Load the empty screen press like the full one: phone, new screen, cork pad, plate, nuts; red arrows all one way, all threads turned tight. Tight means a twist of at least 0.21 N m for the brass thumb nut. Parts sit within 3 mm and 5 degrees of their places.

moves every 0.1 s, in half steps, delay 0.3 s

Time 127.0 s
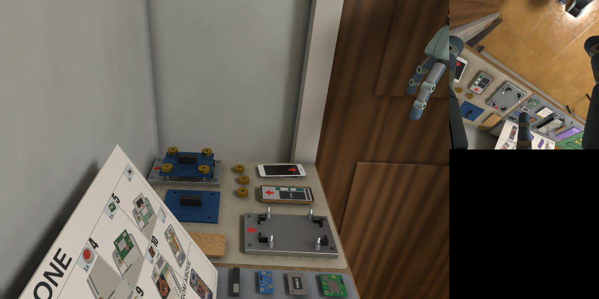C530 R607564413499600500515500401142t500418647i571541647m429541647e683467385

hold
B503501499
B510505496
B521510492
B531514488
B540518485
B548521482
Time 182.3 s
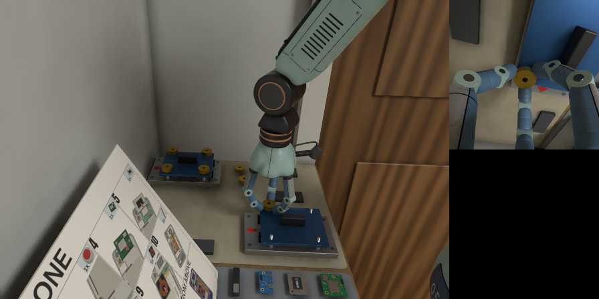C530 R525615395500600500461500408022t500482646i517510646m484510646e574484369

R500502500502610499500
R500502500500608500500
R501500502500610500500
R501500502500610500500
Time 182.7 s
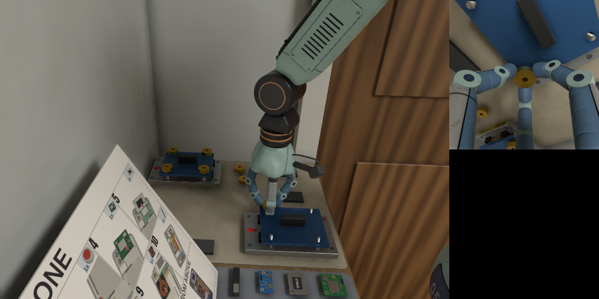C530 R526615395500600500405500468022t500482646i517510646m484510646e574484368

R500502500501610502500
R500502500501608502500
R500500500500610500500
R500500500500610500500
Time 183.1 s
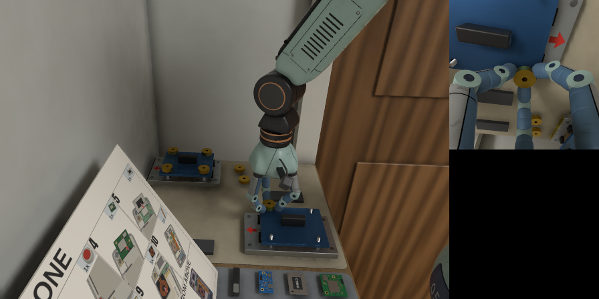C530 R526615395500600500412500548022t500481646i517510646m484509646e574484369

R498502501500610500500
R498500501500610500500
R501500502502608499500
R500502500502608499500i487494494m513492493
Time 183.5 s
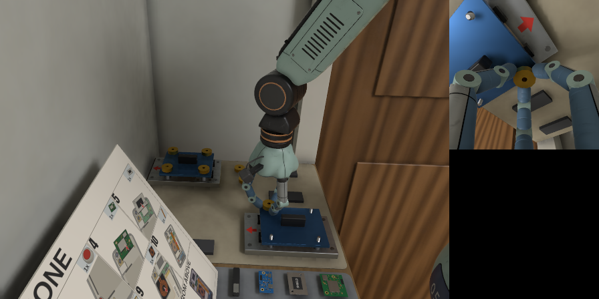C530 R526615395499600500476500597022t500481646i517510646m484509646e574484368

R500500500500610500500
R501500502500608500500
R501500502500610500500
R500500500502610499500
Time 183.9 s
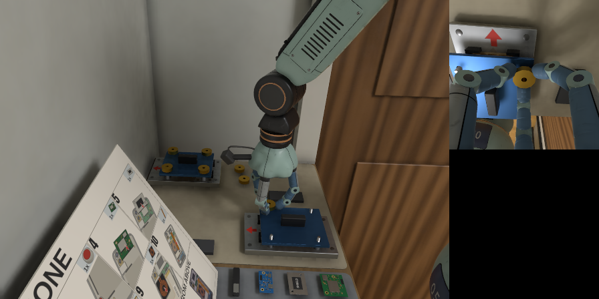C530 R526615395500600500556500583022t500481646i517510645m484509646e574484368

R501500502502608499500
R501500502500600500500
R500502500500562500500
R500500500502522499500
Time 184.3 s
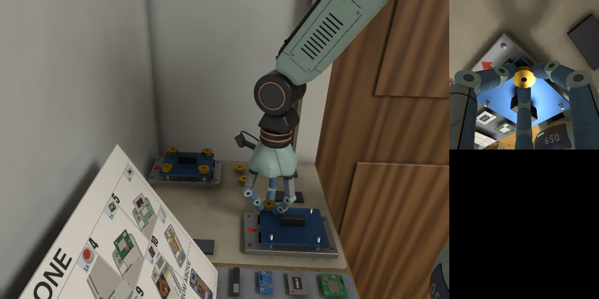C530 R526615395500600500599500514022t500481646i517510646m484510646e574484368

R501500502502504499500
hold
Rt500508497i490495496m510493495
R500500500500494500500t500503499i497498499m504498499
